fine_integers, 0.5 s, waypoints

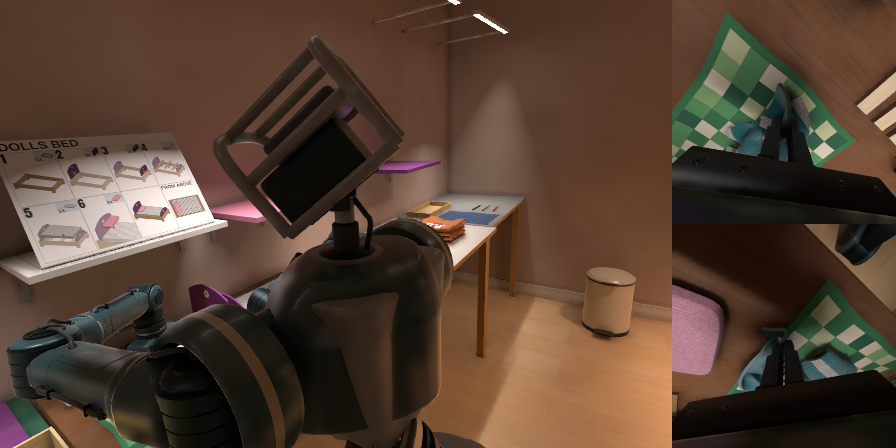R 382 -38 802, 23 24 -94, -71 70 0, 4. L 549 68 822, -1 0 -100, 46 -89 -1, 11. Base. Camera -272 400 1362, 60 -76 -25, -79 -60 -7
38230,-3829,80163,-10865,26027,1922,409,54927,6837,82226,-30491,-7404,106,1102,0,0,0

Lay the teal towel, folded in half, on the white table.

38328,-4072,80669,-11249,25977,1978,0,54925,6841,82821,-30486,-7247,-8,23,3,-1,-1
